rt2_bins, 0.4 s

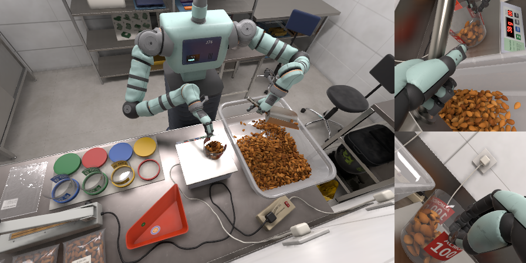R 448 -70 181, 49 9 -87, 85 15 50, 0, tips 13 39 103, 18 49 105, 4 53 104. L 430 170 237, -21 6 -98, -62 76 18, 0, tips 58 -77 68, 19 -38 48, 4 -37 45. Base. Camera 836 -293 838, -52 23 -82, 30 95 7

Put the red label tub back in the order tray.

0 130 119 150 128 128 126 255 129 127 129 128 128 128 128 128 128 128 128 128 128 128 128 255 128 128 128 128 128 128 128 128 128 128 128 128
